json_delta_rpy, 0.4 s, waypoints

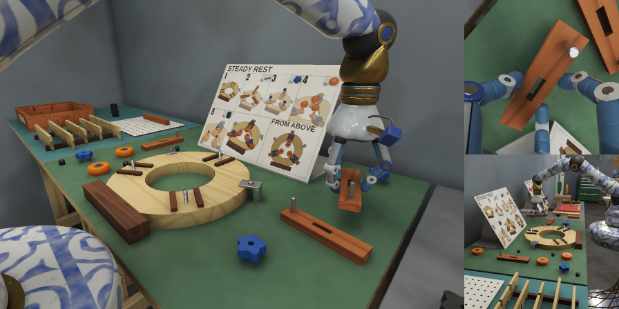R 612 -118 61, 0 -1 -100, -36 93 -1, 43, tips 0 -32 147, 24 15 146, -24 15 146. Base. Camera 159 -274 279, 65 67 -35, 71 -70 -1

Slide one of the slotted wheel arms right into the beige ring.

{"arm": {"position": {"x": -40.0, "y": 76.8, "z": 40.9}, "rotation": {"roll": 0.1, "pitch": 0.7, "yaw": -5.5}, "grip": 0.20, "thumb": {"thumb_x": 0.0, "thumb_y": 4.3, "thumb_z": -1.2}, "index": {"index_x": -1.0, "index_y": -3.9, "index_z": -1.0}, "middle": {"middle_x": 1.0, "middle_y": -3.9, "middle_z": -1.0}}, "base": {"forward": 0.1, "left": 0.0, "turn_left": 0.1}}
